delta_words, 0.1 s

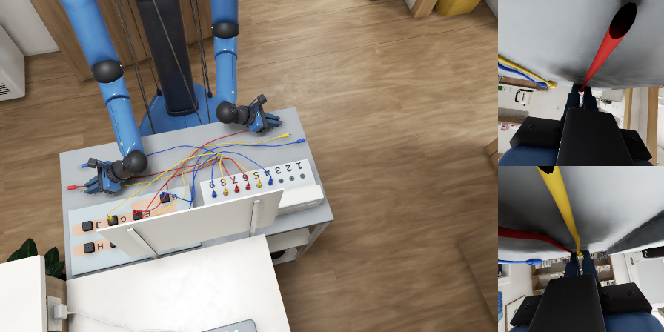R -497 1228 456, -80 58 -18, 22 0 -98, 11. L 140 1230 727, 80 57 19, -23 0 97, 11. Base. Camera 1248, 3 91 41, 100 -3 0

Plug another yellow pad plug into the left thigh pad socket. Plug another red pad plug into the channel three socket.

R right 3 up 2 near 1 tipright 1 close 11 L left 3 up 3 near 2 tipleft 1 close 11 B500500500
